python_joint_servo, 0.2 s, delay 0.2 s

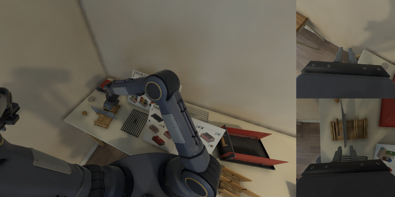R joints -40 61 0 73 -10 41 160, 488 204 188, 14 31 -94, 92 -40 0, 24. L joints 106 -17 59 106 -35 43 -120, 303 570 377, 5 62 -79, 100 -9 0, 17. Torso joints 582. Base. Camera 49 -6 790, 63 -7 -77, -11 -99 0
right.servo_j([-0.703, 1.061, 0.004, 1.279, -0.174, 0.720, 2.786])
right.gripper.move(0.024)
left.servo_j([1.846, -0.294, 1.038, 1.847, -0.609, 0.746, -2.088])
left.gripper.move(0.017)
torso.move(0.582)
base.move(0.000, 0.000, 0.000)

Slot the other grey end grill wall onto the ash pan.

right.servo_j([-0.751, 1.329, 0.002, 0.858, -0.152, 0.869, 2.800])
left.servo_j([1.845, -0.295, 1.036, 1.848, -0.607, 0.746, -2.088])
